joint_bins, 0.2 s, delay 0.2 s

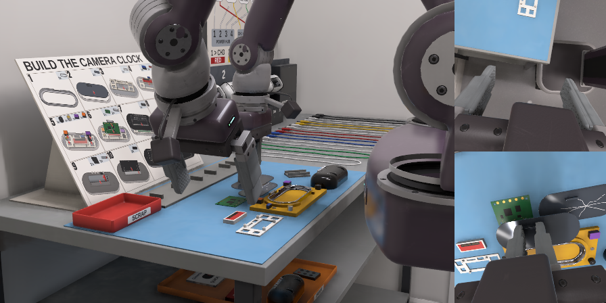R joints 11 19 33 103 1 25 -6, 404 -254 830, 1 0 -100, -10 -99 0, 17. L joints 0 -7 51 105 46 44 -134, 336 77 900, -5 -50 -87, -99 11 -1, 94. Torso joints 639. Base. Camera 71 734 1089, 35 -92 -20, -93 -35 0

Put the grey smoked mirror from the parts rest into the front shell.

132 126 133 134 128 119 124 27 128 128 128 128 128 128 128 255 128 128 128 128
